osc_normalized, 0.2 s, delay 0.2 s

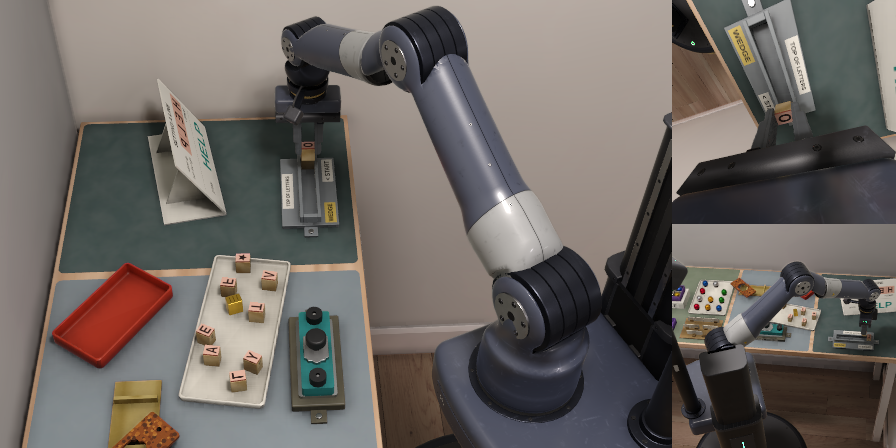R 145 -586 81, 0 1 -100, 92 -39 0, 23. Base. Camera 670 630 1252, -30 -63 -72, -91 42 2

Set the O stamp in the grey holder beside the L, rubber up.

[0.003, 0.003, 0.001, 0.000, 0.000, 0.000, 0.76, 0.000, 0.000, 0.000]
